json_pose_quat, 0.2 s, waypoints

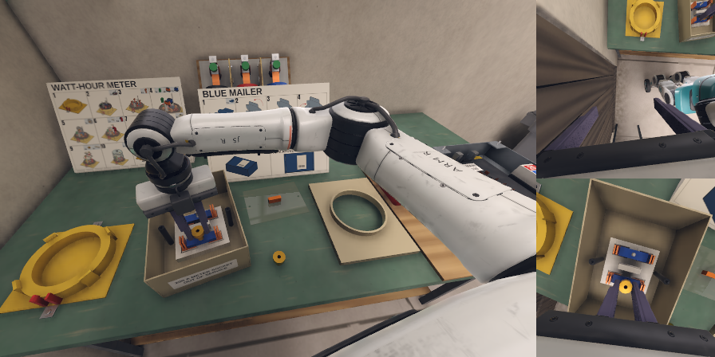R 442 42 74, 0 0 -100, 12 -99 0, 27. L 139 507 412, 0 0 -100, 0 -100 0, 128. Base. Head -20 44. Camera 147 -28 490, 68 -25 -69, -34 -94 0
{"right": {"position": [0.442, 0.042, 0.074], "rotation": [0.002, -0.998, -0.061, 0.000], "gripper": 0.027}, "left": {"position": [0.139, 0.507, 0.412], "rotation": [0.000, 1.000, 0.000, 0.000], "gripper": 0.128}, "base": [0.000, 0.000, 0.000], "head": [-0.350, 0.768]}

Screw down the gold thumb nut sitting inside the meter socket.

{"right": {"position": [0.443, 0.041, 0.074], "rotation": [0.002, -0.981, 0.195, 0.000], "gripper": 0.000}, "left": {"position": [0.139, 0.506, 0.413]}}
